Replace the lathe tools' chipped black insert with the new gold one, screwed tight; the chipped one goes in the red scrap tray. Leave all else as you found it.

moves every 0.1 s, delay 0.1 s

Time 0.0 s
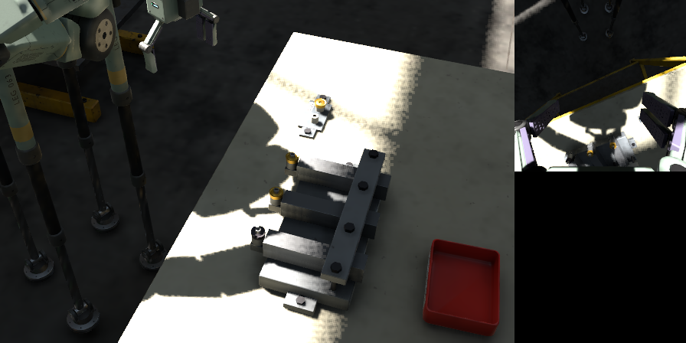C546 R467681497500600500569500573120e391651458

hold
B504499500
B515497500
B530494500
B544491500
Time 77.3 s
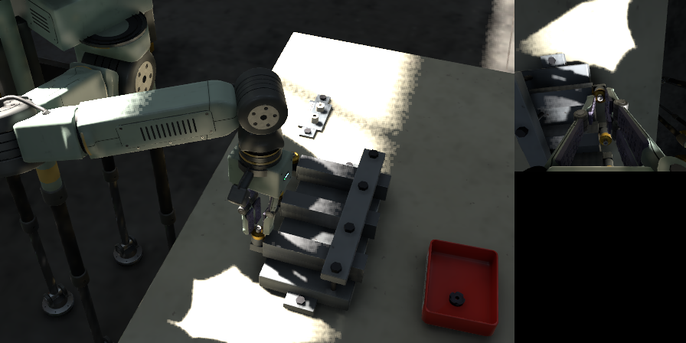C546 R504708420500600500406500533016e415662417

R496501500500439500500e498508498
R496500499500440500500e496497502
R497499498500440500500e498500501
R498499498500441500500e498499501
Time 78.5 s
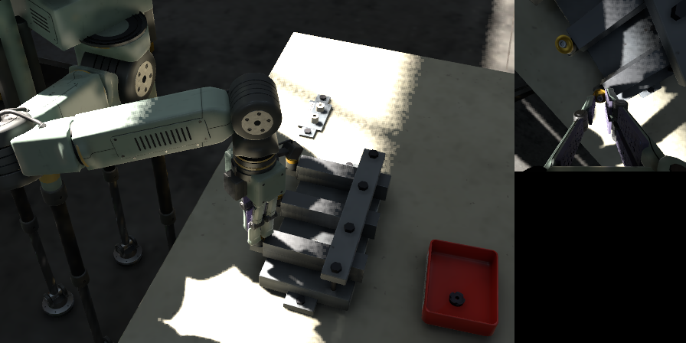C546 R503708418500600500571500430016e414667416

R503500499500441500500e503500499
R503500499500440500500e504500499
R503500500500440500500e504506497
R503500501500441500500e503500499
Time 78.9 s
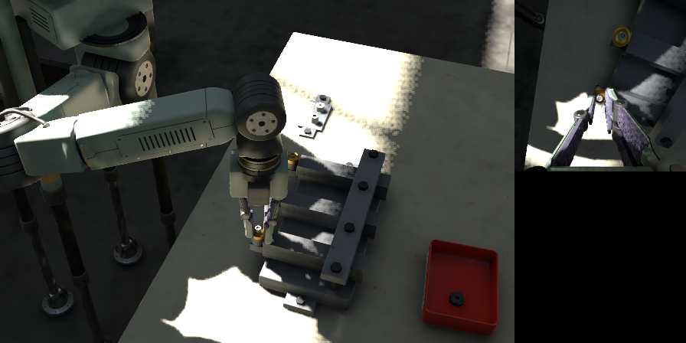C546 R504708417500600500599500511016e416666416

R503500502500440500500e503501499
R502500502500440500500e502496501
R502501502500444500500
R501500501500465500500e502504498
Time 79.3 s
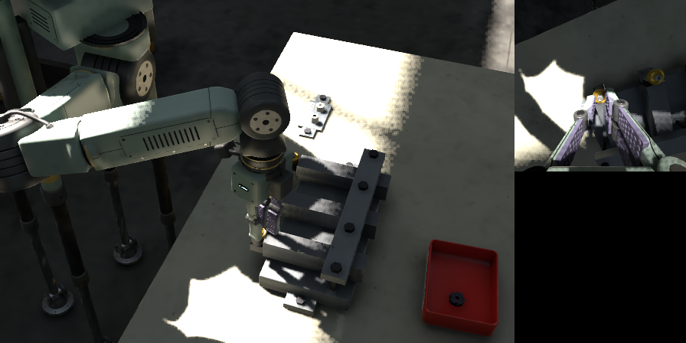C546 R505708418500600500554500584016e417667415

R501500501
hold
R500500500500500500500
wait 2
R500500500500500500484
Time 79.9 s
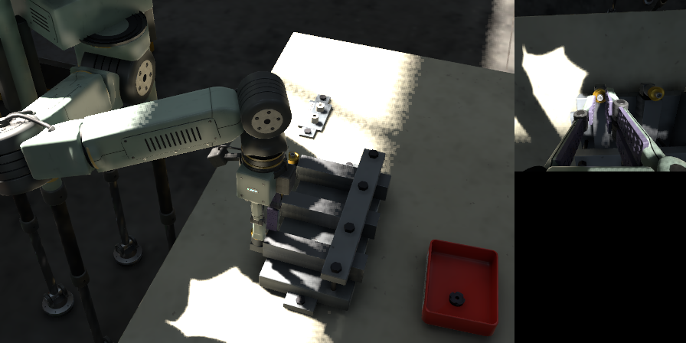C546 R505708418500600500535500594016e418668415

hold
hold
hold
hold
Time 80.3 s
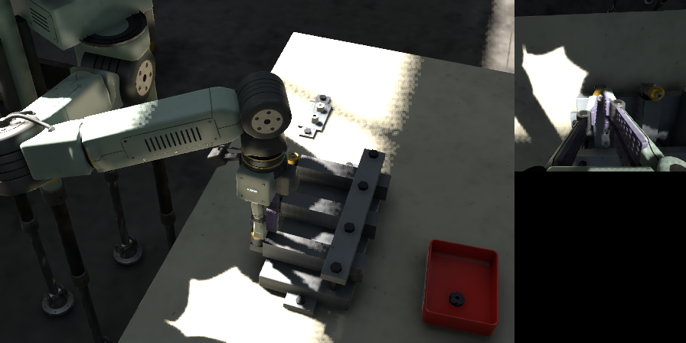C546 R505708418500600500535500594009e418668415

hold
R500500500500503500500
R499500499500518500500
R499500499500535500500
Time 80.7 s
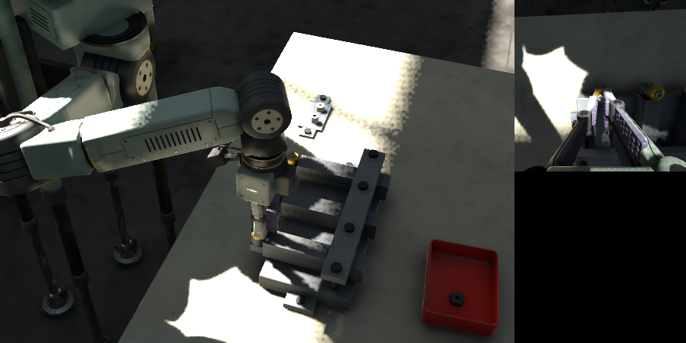C546 R505708418500600500537500593008e418667415

R498500498500547500500
R497500498500555500500e493479510
R497500499500559500500
R496500500500561500500e495491505
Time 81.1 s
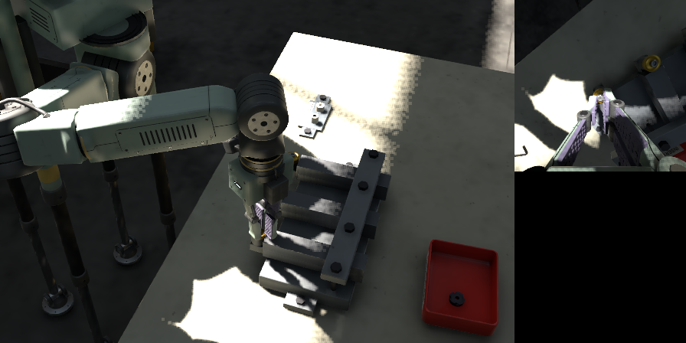C546 R505708417500600500586500551008e415661418

R496500500500560500500e497502500
R497500501500559500500e497500501
R497500502500559500500e497498502
R497500503500559500500e498497502
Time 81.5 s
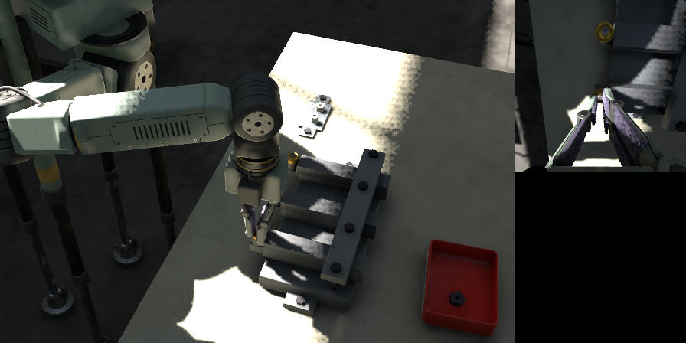C546 R503708417500600500593500464008e413658419

R498500503500560500500e499501500
R499500503500560500500e499498501
R500500504501559500500e500501500
R500500504500559500500e500500500
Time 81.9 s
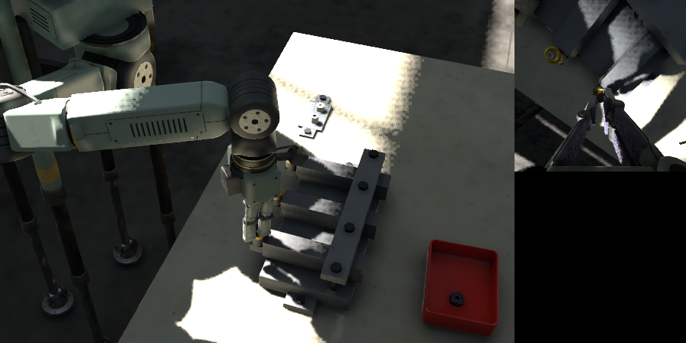C546 R502708418500600500530500405008e412658420

R501500504500559500500e501500500
R502500503501560500500e502501499
R502500503501560500500e502498500
R503500502500559500500e503500499
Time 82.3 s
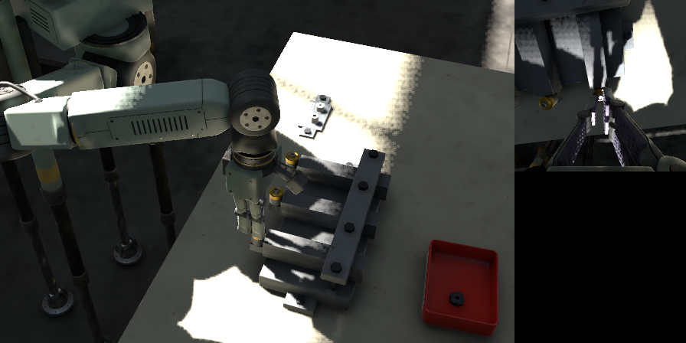C546 R502708420500600500445500417008e413658420

R503500502500559500500e504503498
R504500501500559500500e504502498
R504500500500560500500e504502498
R503500499500559500500e503498500
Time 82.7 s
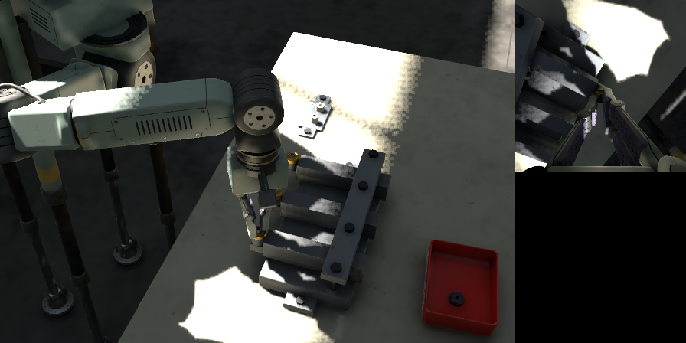C546 R504708421500600500400500491008e414658419

R503500498500560500500e503501499
R503500498500555500500e502498500
R502500499500536500500
R500500500500512500500
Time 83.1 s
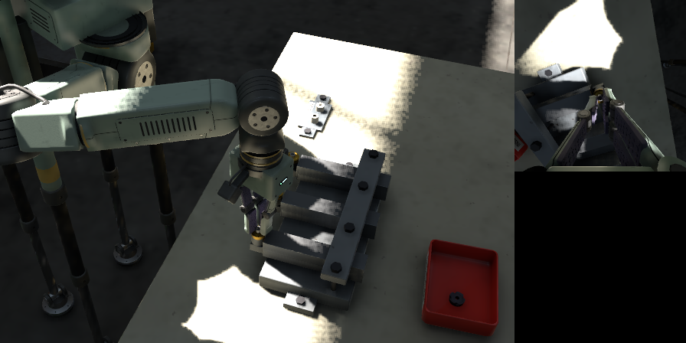C546 R505708420500600500429500570008e415658419

R500500500500502500500
hold
R500500500500500500510
R500500500500500500507
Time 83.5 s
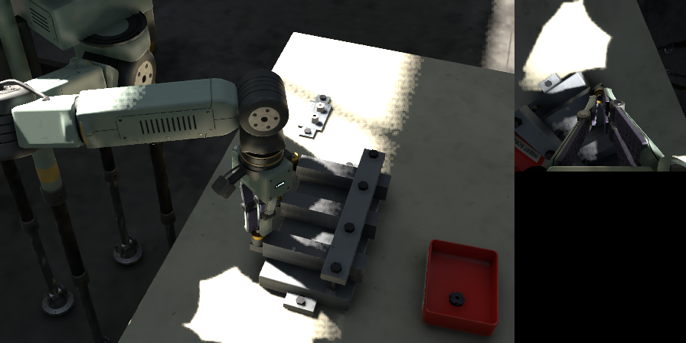C546 R505708420500600500437500578008e415657419

hold
hold
R500500500500497500500
R499500501500482500500
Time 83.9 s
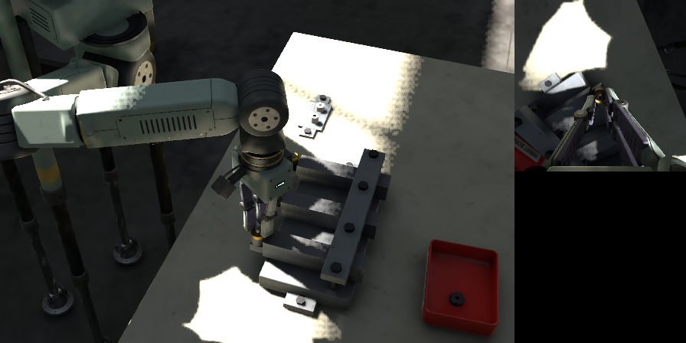C546 R505708420500600500437500578015e415657419

R498500501500466500500
R498500501500452500500
R498500502500445500500
R497501501500441500500
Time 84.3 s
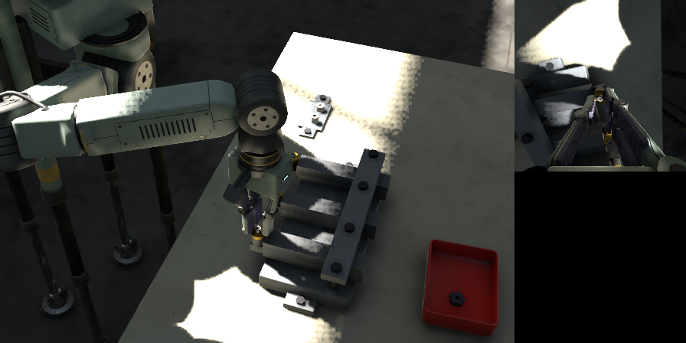C546 R504708420500600500409500542015e415661417

R496501500500440500500e499510497
R497500499500441500500e497500501
R497499499500441500500e497499501
R498500498500440500500e498501500
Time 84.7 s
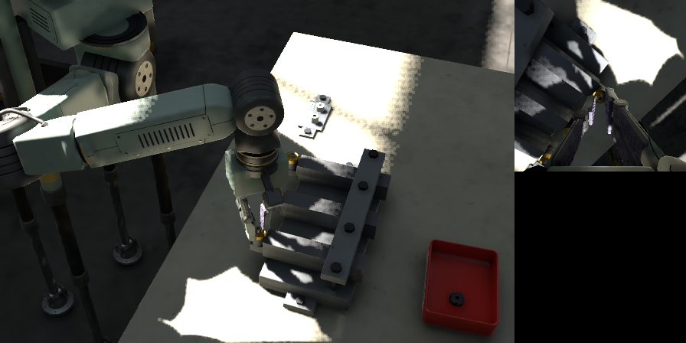C546 R503709420500600500410500456015e415666416

R498500497500440500500e498501500
R498500497500440500500e498497502
R499500497500439500500e499501500
R500500497500441500500e500500500
